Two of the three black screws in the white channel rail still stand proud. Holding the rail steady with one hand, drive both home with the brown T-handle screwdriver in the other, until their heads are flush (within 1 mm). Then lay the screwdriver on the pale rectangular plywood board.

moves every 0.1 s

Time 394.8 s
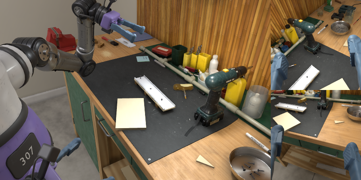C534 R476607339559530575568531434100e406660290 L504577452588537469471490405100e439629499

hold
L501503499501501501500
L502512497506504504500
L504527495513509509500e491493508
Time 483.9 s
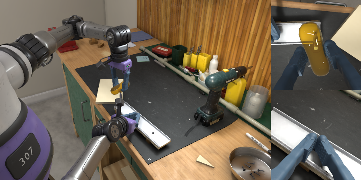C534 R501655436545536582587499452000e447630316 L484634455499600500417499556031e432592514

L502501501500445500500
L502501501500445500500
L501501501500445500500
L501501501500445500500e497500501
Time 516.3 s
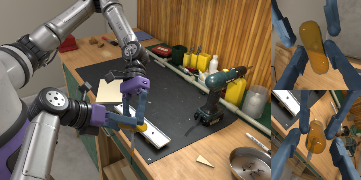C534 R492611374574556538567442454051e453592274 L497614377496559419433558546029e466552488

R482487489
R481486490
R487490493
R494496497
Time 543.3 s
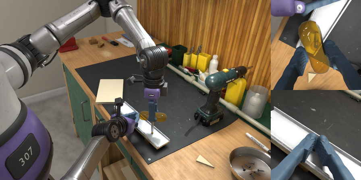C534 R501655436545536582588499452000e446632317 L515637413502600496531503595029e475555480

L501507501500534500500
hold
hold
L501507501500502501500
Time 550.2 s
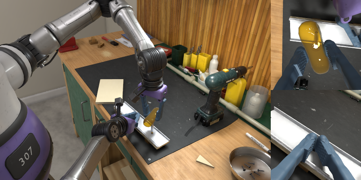C534 R501655436545536582588499452000e446632317 L514637414505600500422504563029e476554479

L502509501500556501500e500501500
L501509501500556500500
L501509501500557500500e500503502
L501509501500557500500e501501500
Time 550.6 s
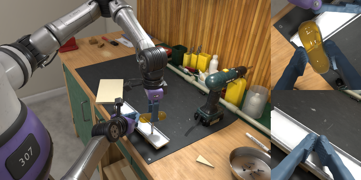C534 R501655436545536582588499452000e446632317 L515638413503600497493503600029e475554479

L501509501500556500500
L500509501500552500500
L500509502500534501500
L501509502500514501500
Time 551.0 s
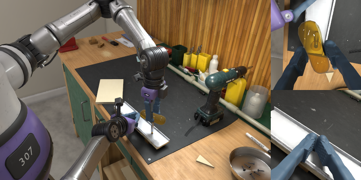C534 R501655436545536582588499452000e446632317 L515638413502600496557503582030e475555480

hold
hold
hold
hold
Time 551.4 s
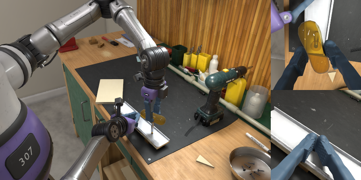C534 R501655436545536582588499452000e446632317 L515638413501600495558503581030e475555480

hold
hold
hold
L501509502500498501500
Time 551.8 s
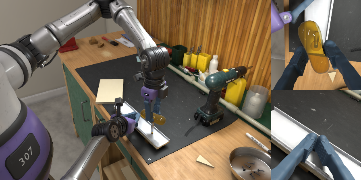C534 R501655436545536582588499452000e446632317 L515638413501600495559503581030e475555480

L501507502500494501500
L500505502
L500502502501499500500
L500499502
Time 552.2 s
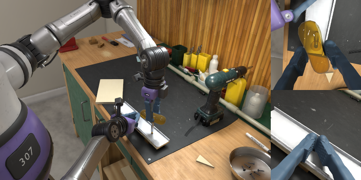C534 R501655436545536582588499452000e446632317 L515638413501600496554503584030e475555480

L500497502
L499497504
L497500507
L498503506
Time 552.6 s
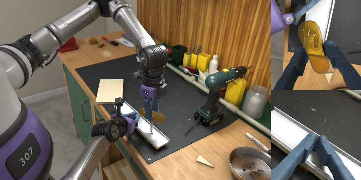C534 R501655436545536582588499452000e446632317 L514636415501600496554502584030e474554481

L500504502
R502514499 L501505500
L501505501
L501506501
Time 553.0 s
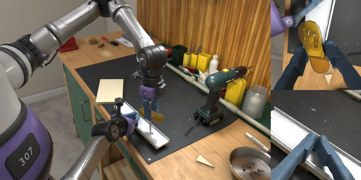C534 R501655436545536582588499452000e446631317 L513637415501600496554502584030e474555482

hold
hold
R502506499 L501497501
R502498499 L501488501
R502487499 L501479501
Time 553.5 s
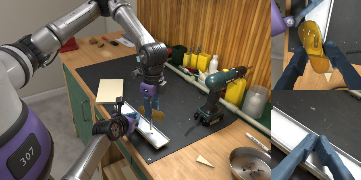C534 R501654436545538581587499452000e447631317 L514634416501600496554503584030e473554482

R500477500 L500477500e495496504
R500483500 L500485499
L500496500
hold
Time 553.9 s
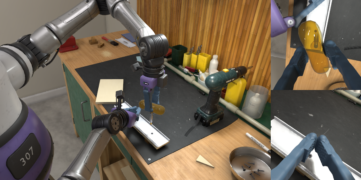C534 R501648436545538581587500451000e449628316 L514628416501600496554503584030e471553483

hold
hold
hold
hold
L499500499
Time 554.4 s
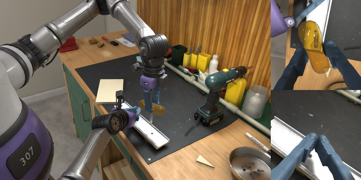C534 R501648436545538581587500452000e449628316 L514628416501600496554503584030e471553483

hold
hold
hold
R498495498500500500540 L500497500
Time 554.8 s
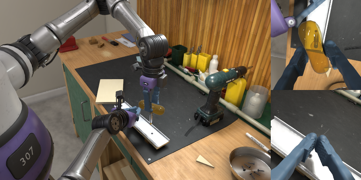C534 R501648436545538581587500452000e449628316 L513628415501600496554503584030e472553483

R496489494500500500540 L500494499499499501500
R492482485500500500540e504496482 L500491495497496502500
R488477476500500500540e505495473 L500491491496494504500
R486475467499501500540e503495466 L501493486494490507500
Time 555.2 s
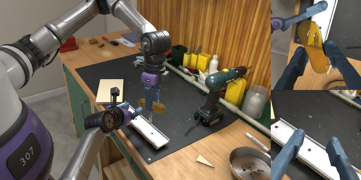C534 R497639428545538581587499451046e450627309 L513625413497600491547509588030e471552483

R485475461496502499500e502493463 L501495481491487509500
R489475457492503497500e503487464 L501498478490485509500
R493476455489504495500e505480466 L501500477489483510500
R496476453487506495500e506474469 L502501476488483511500
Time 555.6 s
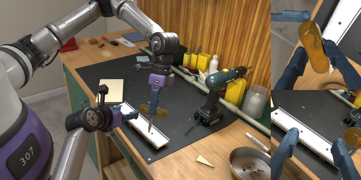C534 R492629409552545573584488447056e451621293 L514624403486596474522529593030e474554480

R499476452485507494500e506470471 L502501476488483511500e506505496
R500476452484507494500e505467473 L502501476488483511500e504500495
R499477452484507494500e504466475 L502500476488483511500
R499476452485507494500e501467474 L502500476489483511500
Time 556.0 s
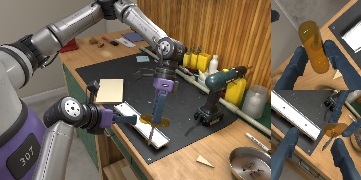C534 R492618388563554555576468444056e453608281 L515624392479586453492546588030e477556478

R500476452485507494500e499466476 L503500477489482511500e503502497
R500477452484508494500 L502501477488483510500e502502498
R501479455485507494500 L502500476488483510500e502503499
R508487466488506496500 L502500477488483511500e503504498
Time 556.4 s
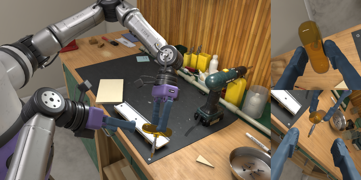C534 R492608368573558536567450445056e452594270 L516624381481573434461556573030e478557477

R515498478491505497500 L503500477489483511500
R521509492494503498500 L503501480490485509500e503507500
R524515503 L503500484492488507500e502503499
R520515507 L501500489494491505500e502502498
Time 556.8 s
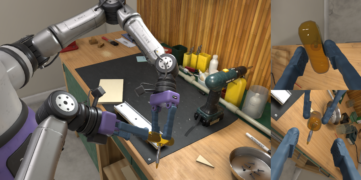C534 R501613366576559529564445446056e452593270 L517625373487561422440558555030e480559476

R513510505 L500500493496494504500
L500499497
R501501501
hold
hold
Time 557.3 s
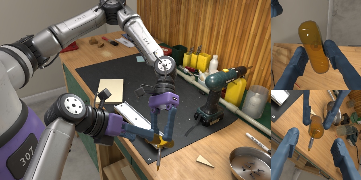C534 R503614367576558529564445446056e452594272 L517625372489559420437558552030e480560476

hold
hold
hold
L500499499
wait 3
R504503501
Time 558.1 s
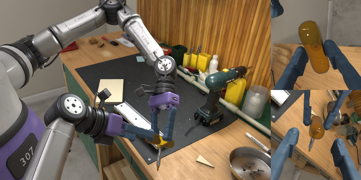C534 R503614367576558529564445446056e452594272 L517624372489559420437558552030e480560476

R508506502500499501500
R513509504
R516510505501499501500
R516511505
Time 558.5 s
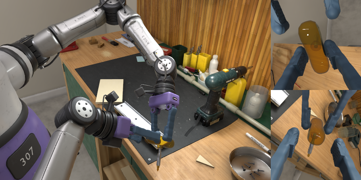C534 R509618368574559531565446447056e453596273 L517624372489559420437558552030e480560476

R514510505
R509507504
R504504502
hold
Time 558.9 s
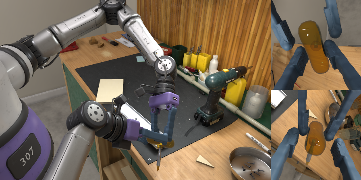C534 R513621370574559531565446447056e453598275 L517624372489559420437558552030e480560476

R500500500
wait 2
R500500500500500500460
R500500500500500500460
R500500500500500500460
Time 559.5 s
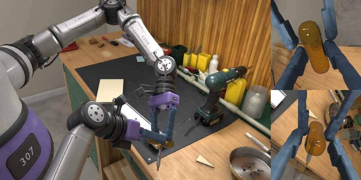C534 R513621370574559531565446447033e453598275 L517624372489559420437558552030e480560476

R500500500500500500460
R500500500500500500490
R500500500500500500490
R500500500500500500490
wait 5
L500500500500500500526
hold
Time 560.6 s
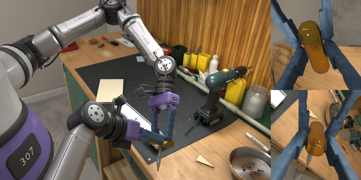C534 R513622370574559531565446447030e453598275 L517624372489559420437558551033e480560476

hold
R500499500
hold
hold
R500500500 L500498503
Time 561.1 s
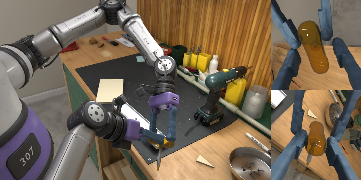C534 R513621370574560531565446447030e453598275 L517624372489559420437558551056e480560476

L501494509
L502489516500499501500
L502484522500498503500
L501484522500495507500
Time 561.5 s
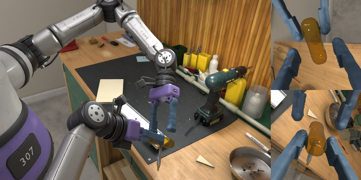C534 R513621370574560531565446447030e453598275 L518620378489559420435557550056e476558480

L500489518500490513500
R500500500501500501500 L499495511500486518500
L499498506500484522500
R499499500501501500500 L498500503500482524500
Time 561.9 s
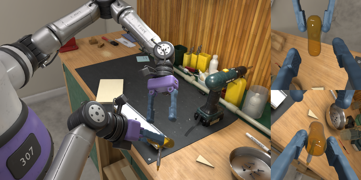C534 R513622370574560531566447446030e453598275 L518617384490556418414537535056e472556484

R499499500501501500500 L498501503500482524500
R499500500502500500500 L497502503500482524500
R499500500502500501500 L498501503500481524500
R499500500502500501500 L498501503500482524500
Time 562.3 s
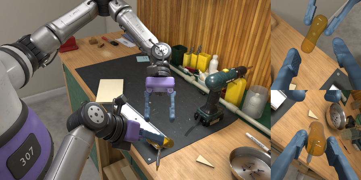C534 R513621370573560532566449444030e453599275 L517617385494553416400502508056e470554485

R499499500502500501500 L497501503500483524500
R499500500502500501500 L497502503499483525500
R499500500503501501500 L498501502498483525500
R498500501503501501500 L498501503498483525500
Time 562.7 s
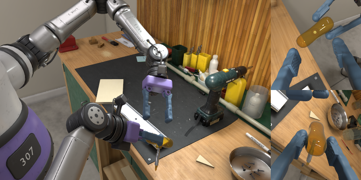C534 R512621370573560534566452442030e452600274 L515618386497550414408464483056e469552486

R498499500503500501500 L497501503498483525500
R498499500503500501500 L497501503498484526500
R499500500503501501500 L498501503498484526500
R499500500504501502500 L498502503498484525500
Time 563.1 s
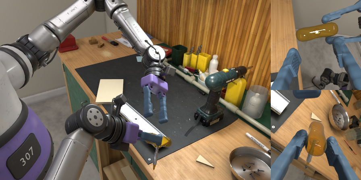C534 R512621370572559536567456440030e452601273 L514618388500547412436432464056e467550486

R498500500504501502500 L497502503498484525500e497492497
R497500500504501502500 L497501502498484526500
R497499501505501502500 L498501503497485526500
R498499501505500502500 L497501503496485526500
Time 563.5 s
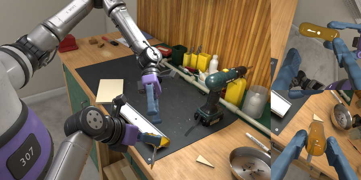C534 R511621370570559539567463436030e451603272 L513619389503545411478413456056e466547485

R498500501504500502500 L497501503496485526500
R497500500505501502500 L498501503496486526500
R497500500505501502500 L498501503496486526500
R498500500505501502500 L497501503496486526500
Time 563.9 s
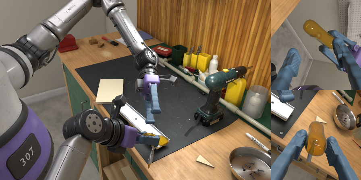C534 R509621370569558543568469433030e450605271 L512619391506541409524411461056e465546485

R498499500505501502500 L497501503496486526500
R498500500505501502500 L497501503495486527500e499494497
R498500501505501502500 L497501503495486527500
R497499501505501502500 L498501503495487527500
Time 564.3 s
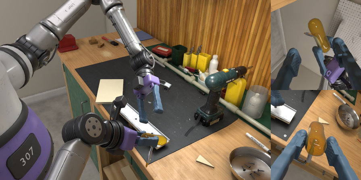C534 R509621370568557546567477430030e448608270 L511620392510538408565427477056e464544484

R497499501504501502500 L498501503494488527500
R498500500504500502500 L498502503494488527500
R498500500505500502500 L497502503494488527500
R497500500505501502500 L497501502494488527500e500496497
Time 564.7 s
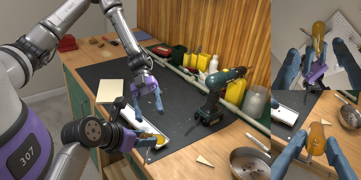C534 R508621371566556550568484428030e447610269 L510620393512535407591460497056e464543483

R497499501505501501500 L498501502494488527500
R498499500505501502500 L498501503493488527500
R498500500505501502500 L497501503493488527500e497504506
R498500501505501502500 L497501504493488527500
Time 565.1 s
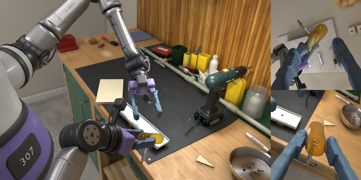C534 R507621371565554553567492426030e446612268 L509621394516531406598501517056e464543484

R497499501505501502500 L498501504493489527500
R497499500505501502500 L498501503492490527500
R498500500504501502500 L497501502492490527500
R498500501504500502500 L497501503491490527500
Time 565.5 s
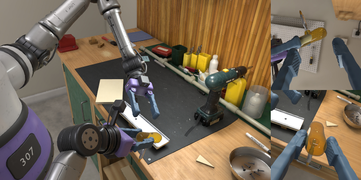C534 R506621371565552556566499425030e444615268 L508621396519528406585543530056e464542484

R498500501504500502500 L498501503491490527500
R498500500504501501500 L498501503492491528500e498505506
R498499499504501501500 L497501503492491528500
R498499500504501501500 L497501503491490527500
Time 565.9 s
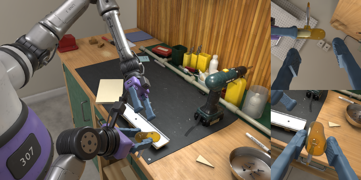C534 R505621371564550558565505424030e443617267 L507622397522524406554578533056e463544485

R498500500504501502500 L498501503491491527500
R499500500503500502500e499499498 L498502503490492528500
R499499501503500501500 L497501503490492528500
R499499501503500501500 L497501503490493527500e503499497
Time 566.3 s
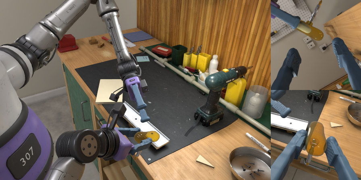C534 R504621371563549560564511424030e442618267 L506622399525521406512596524056e464544485

R498500500502501501500 L497501503489493527500
R499500500502501501500 L498502503489492528500
R499500500502500500500 L498502503489492528500e502501498
R499499500502500500500 L499501501490493525500
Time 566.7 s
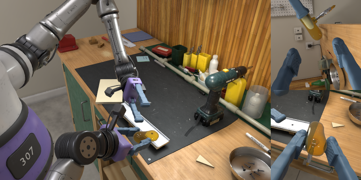C534 R503621371563548561564514424030e441619266 L505623400528516406469595507056e465545484

R499499500502500501500 L500502495492494522500
L503502487493496517500
R500500500501500500500 L506504479496498511500
L507505478498499505500e511515500
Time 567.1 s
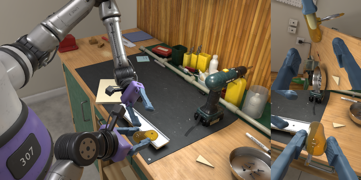C534 R503621372563547562563516424030e441620266 L506624395530515406445583495056e468547482

R500500499501500500500 L506503482e507515503
L504501490e504508501
R499500500 L502501495
hold
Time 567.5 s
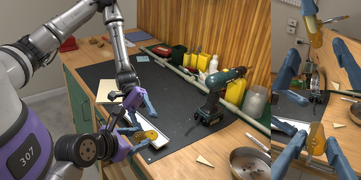C534 R503621371562546563563517425030e440620266 L508625389531515406444583495056e471552483

hold
hold
L501500496
L502501490
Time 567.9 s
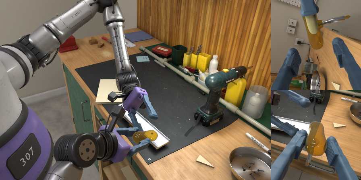C534 R503621371563547563563517424030e440620266 L508625388530514406444583495056e471552482

L505502484
L506503481
L506503481
L505502483
